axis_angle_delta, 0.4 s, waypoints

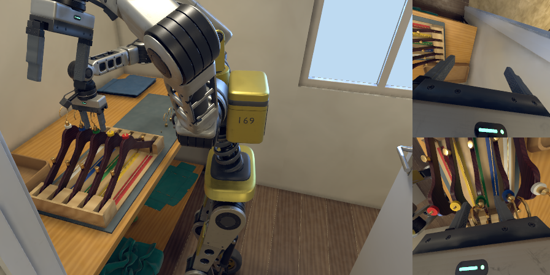R 462 -53 611, -1 0 -100, 98 -19 0, 55. L 302 305 957, 19 35 -92, 12 92 37, 110. Base. Camera -26 798 1166, 8 -83 -56, -99 -10 0

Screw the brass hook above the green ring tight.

right position: 0.0 0.0 0.1; rotation: 0.01 0.00 1.00 54.6
left position: 0.0 0.0 0.0
base: 0.0 0.0 0.0
